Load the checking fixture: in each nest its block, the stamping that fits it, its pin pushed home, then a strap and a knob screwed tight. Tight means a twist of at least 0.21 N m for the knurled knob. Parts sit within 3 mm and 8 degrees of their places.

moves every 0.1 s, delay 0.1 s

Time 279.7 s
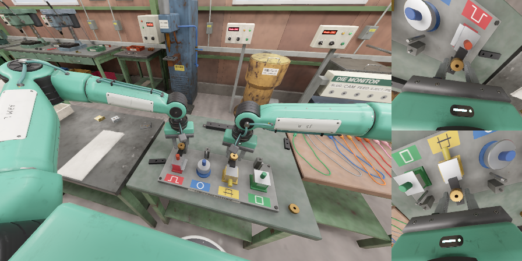C544 R539611329500600500401500514040e624538293 L483610343500600500403500474040e395531332

R500499499500446500500 L500499499500446500500e503496500
R500499500500446500500 L499499499500446500500
R500499499500447500500e500502501 L500499499500447500500e503495500
R500500498500447500500 L501499499500447500500
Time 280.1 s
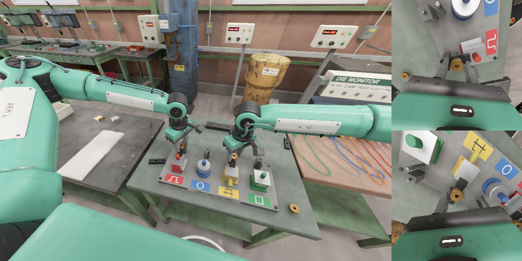C544 R539611329500600500421500438040e624540293 L483610343500600500452500412040e395529332

R500499499500446500500 L500499499500446500500
R501500499500447500500 L500500499500446501500e502494500
R500499499500447500500 L500499499500447501500
R500499499501446500500e500500500 L501498499501447500500
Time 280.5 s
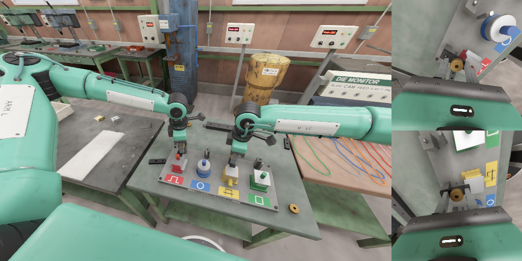C544 R539611329500600500490500400040e624542293 L483610343500600500531500405040e396527332

R500499499501446500500 L500499499500446500500
R500499499500447500500 L500499499500447500500e504494500
R500499499500447500500 L500499499500447500500
R500499499500447500500 L500499499500447500500e504494500
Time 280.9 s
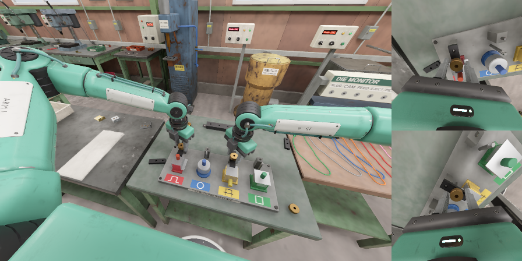C544 R539611329500600501566501425040e625542293 L484610343500600500590500457040e397524331

R500500499500447499500 L500500498500446500500
R500500499500446499500 L500499499500446500500e505494500
R500499499500446500500 L500499499500447500500
R501499499500447500500e500501500 L500499499500447500500
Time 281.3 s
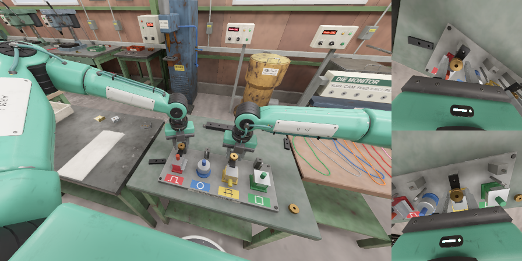C544 R539611329500600501599500486040e625544294 L483610343500600500596500527040e398522331

R501499499500447500500 L500499499500447500500
R500499499500446500500 L500499499500446501500e506493500
R500499499500451500500 L500499499500451501500
R500499499500460500500 L501499499501460500500e505493499
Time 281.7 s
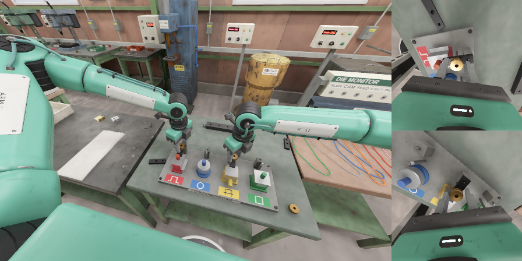C544 R539611329500600500579500561040e625544293 L483610343500600500548500588040e399520331

R500499499500474500500 L500499499501473500500
R500500499500488500500 L500499499500488500500
hold
hold
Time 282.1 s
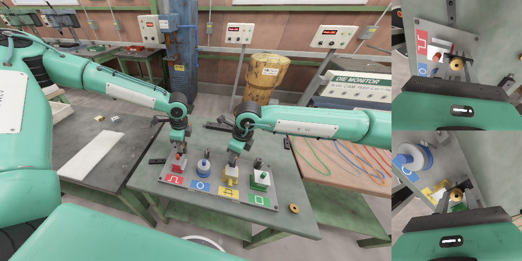C544 R539611329500600500555500584040e625545293 L484610343500600500517500599040e400517330

R500499499
R500499498501500500486 L500499498500500500487
hold
R500499499
hold
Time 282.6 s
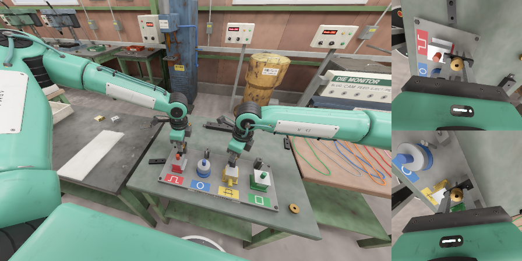C544 R539611329500600501555499584030e625545293 L483610343500600500517500599030e400517330

R500499499500508500495 L500499499500508500497
R500499499500521500500e498497501 L500499499500521500500
R500499499500534500500 L500499499500534500500
R500499499500545500500 L500499499500545500500e499506502
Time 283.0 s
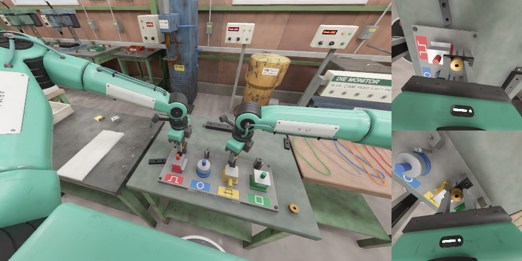C544 R539611329500600501577500564030e625544293 L483610343500600500545500589030e399519330

R500499499500551500500 L500499500500551500500
R500499499500553500500 L500499500500553499500e498508502
R500499499500553500500 L500499500500553499500
R500499499500553500500e500496500 L501499500500554500500
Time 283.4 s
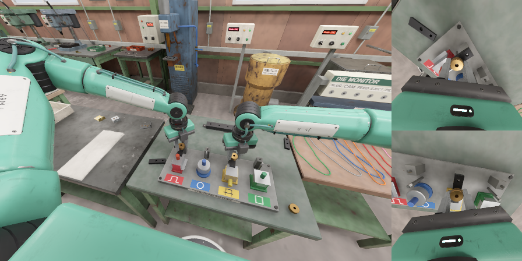C544 R539611329500600501600500491030e625544294 L483610343500600500595500531030e398522331

R500499499500554501500 L501499500500554500500e498506502
R500499499500554501500 L501499500500553499500
R500499499500554501500 L501499500500553499500e500508502
R500499499500553501500 L502499500500554499500
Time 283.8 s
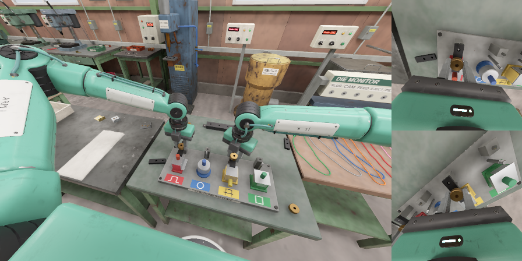C544 R539611329500600500561500421030e624542294 L483610343499600500588501452030e397525331

R501499499500553500500 L502499500500554499500e500506502
R501499499500554500500 L502499500500554499500
R501499499500554500500 L502499500500553499500
R501499499500553500500e499497500 L502499500500553499500e500506501
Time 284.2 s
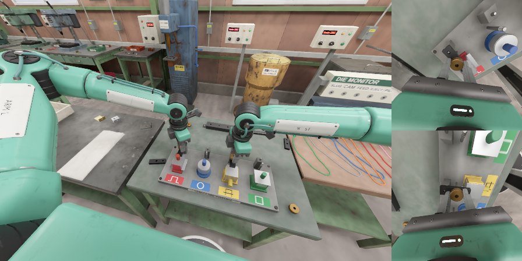C544 R539611329500600500485500401030e624542294 L483611343499600501526501403030e396528332

R501499499501553500500 L503499499500554499500
R501499499501554500500 L503499499500554500500e500505502
R501499499500554500500 L503499499499554500500
R501499499500553500500 L503499498499553500500e500505502
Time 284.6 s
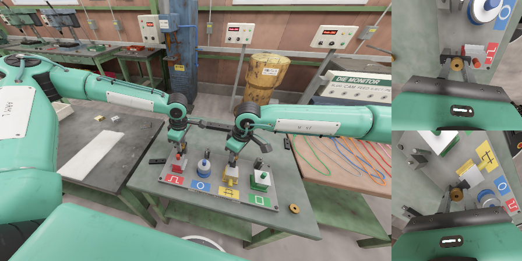C544 R539611329500600500418500443030e624540293 L483611343499600501447500415030e395530332

R500499499500553500500 L502499498499553499500
R500499499501554500500e498495500 L502499498499554499500e501505502
R500499498501554500500 L502499498500554499500
R500499498500553500500 L502499498500554499500e501503501
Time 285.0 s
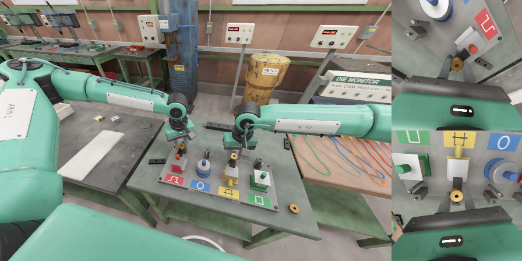C544 R539611329500600501402500520030e624539293 L483611343499600501402500480030e394532332

R500499498500553500500 L502499498500554500500
R500499498500554500500e500497500 L502499498500553500500
R500499498500554501500 L501499498499553500500
R500499499500553501500e499496500 L501499498499554500500e499504501
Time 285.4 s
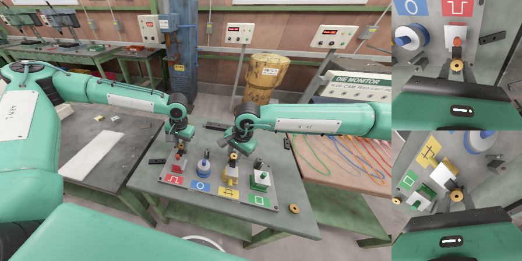C544 R539611329501600501439500579030e623537293 L483611343499600501412499548030e394533332

R500499499500548501500 L501499498500549499500
R500499499500540500500 L501499498500540499500
R500499499500527500510 L501499498500527500510
R500499499500512500509 L500499498499512500500
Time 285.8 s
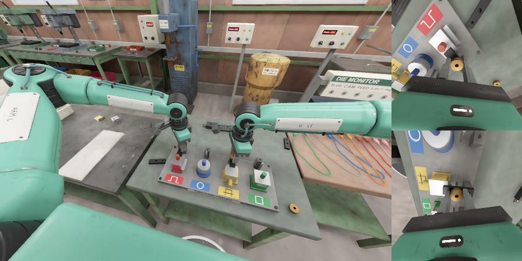C544 R539611329500600500504500600040e623535293 L483611343500600501465499593034e394535333

R500500499500503500500
R500500499
R500499499500493500500 L501499500500493500500e503497501
R501499499500480500500 L501499499501480500500
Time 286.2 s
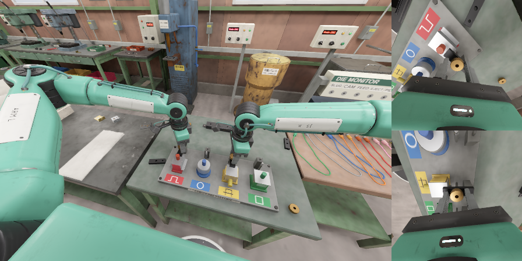C544 R539611329500600500505500600039e623536293 L483611343500600500466500594040e394535333

R501499499500466500500 L500499499501466500500
R500499499500454500500e500503500 L500499499500454500500e500496500
R500499499501448500500 L500499499500448500500
R500499499501447500500 L500499499500447500500
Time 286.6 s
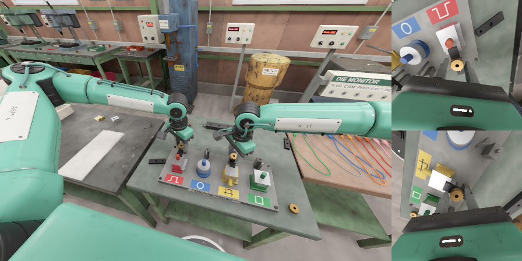C544 R539611329500600501442500582039e623537293 L484610343500600500415500552040e394533332

R500499498500447500500 L500499499500447500500e501497500
R500500499500447500500 L500499499500447500500
R500500499500447500500e500503501 L500499499500447501500e504495501
R501499499500446500500 L500500499500446501500
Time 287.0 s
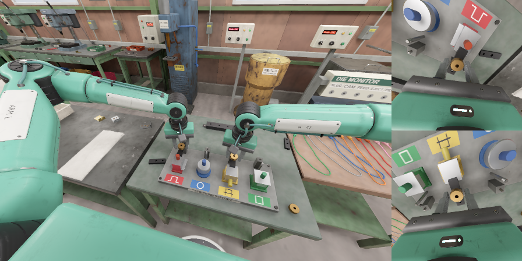C544 R539612329500600500401500515039e624539293 L483611343500600500403500475040e394531332

R500499499500446500500 L501499499500446500500e504497501
R500499499500447500500 L500499498500447500500
R500499499501447500500 L500499499500447500500e503495500
R500500499501446500500 L500499499500446500500
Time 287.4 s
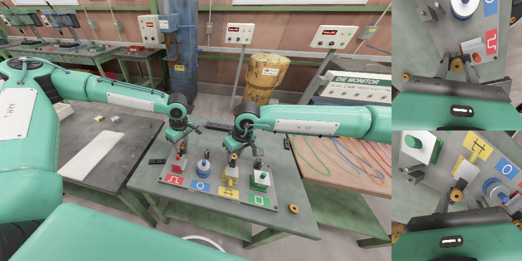C544 R539612329500600501421500439039e624541294 L483611343500600500451500413040e395530332

R501499499500446500500e500502500 L500499499500446501500
R501499499500447500500 L500500499500447501500e503494500
R500499499500447500500 L500499499500447500500
R500499498500447500500 L501498499501447500500
